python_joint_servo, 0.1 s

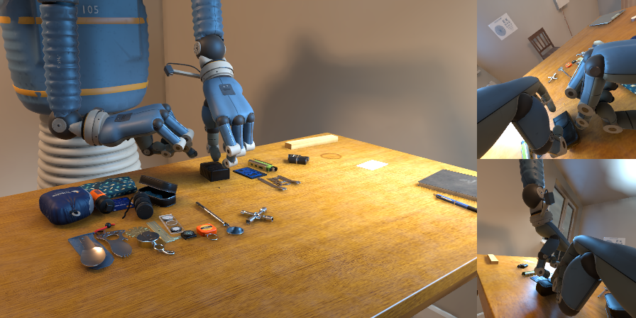R joints 92 -11 -3 89 -40 83 25, 682 33 66, 29 69 -67, 66 36 66, 0, tips 37 68 130, 32 76 198, 10 70 120, -18 65 107. L joints 111 -11 7 92 9 19 -10, 743 97 42, 0 0 -100, -98 19 0, 26, tips 30 -39 176, 30 -111 178, 11 -70 120, -18 -65 107. Torso joints 339. Camera 1683 -557 404, -76 57 -29, 60 80 1
right.servo_j([1.607, -0.188, -0.061, 1.561, -0.704, 1.446, 0.438])
right.gripper.move(0.000)
right.move_thumb(0.037, 0.068, 0.130)
right.move_index(0.032, 0.076, 0.198)
right.move_middle(0.010, 0.070, 0.120)
right.move_ring(-0.018, 0.065, 0.107)
left.servo_j([1.931, -0.185, 0.120, 1.599, 0.161, 0.330, -0.167])
left.gripper.move(0.026)
left.move_thumb(0.030, -0.039, 0.176)
left.move_index(0.030, -0.111, 0.178)
left.move_middle(0.011, -0.070, 0.120)
left.move_ring(-0.018, -0.065, 0.107)
torso.move(0.339)

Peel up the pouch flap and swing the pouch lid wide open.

right.servo_j([1.597, -0.191, -0.058, 1.547, -0.700, 1.439, 0.437])
right.move_thumb(0.037, 0.071, 0.129)
right.move_index(0.031, 0.078, 0.198)
right.move_ring(-0.019, 0.065, 0.106)
left.servo_j([1.916, -0.187, 0.118, 1.588, 0.161, 0.336, -0.167])
